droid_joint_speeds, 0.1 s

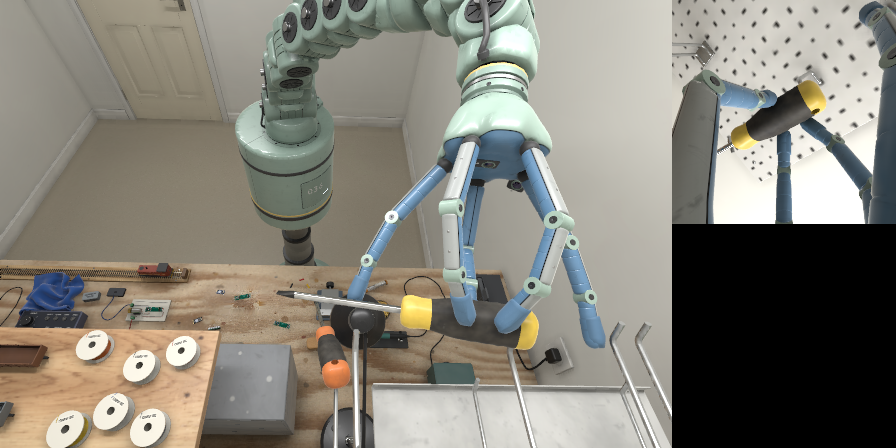R joints 33 13 -14 6 -30 22 57, 699 -335 874, 53 -77 -35, 13 -34 93, 32, tips 0 -22 191, 103 -33 189, 14 19 191, -13 18 191, -102 -33 189. Torso joints 476. Camera 689 -498 1137, -41 44 -80, 70 71 3

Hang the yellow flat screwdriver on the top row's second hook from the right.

[0.00, 0.00, 0.00, 0.00, 0.00, 0.00, 0.00, 0.91, 0.000, 0.000, 0.000, 0.000, 0.000, 0.000, 0.000, 0.000, 0.000, 0.000, 0.000, 0.000, 0.000, 0.000, 0.000, 0.000]
